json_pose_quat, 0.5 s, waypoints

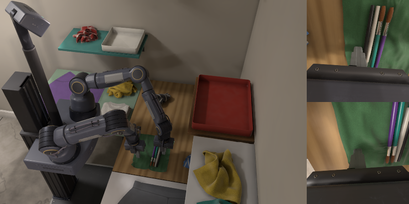R 405 16 764, 14 -1 -99, 99 -5 14, 0. L 552 56 773, 0 0 -100, -100 6 0, 0. Base. Camera 681 -927 2154, -13 70 -70, 99 16 -2
{"right": {"position": [0.405, 0.016, 0.764], "rotation": [0.051, 0.724, 0.686, 0.048], "gripper": 0.000}, "left": {"position": [0.552, 0.056, 0.773], "rotation": [0.002, -0.685, 0.729, 0.001], "gripper": 0.000}, "base": [0.000, 0.000, 0.000]}

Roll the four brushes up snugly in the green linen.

{"right": {"position": [0.412, 0.014, 0.780], "rotation": [0.047, 0.725, 0.686, 0.040], "gripper": 0.015}, "left": {"position": [0.563, 0.080, 0.785], "gripper": 0.020}}
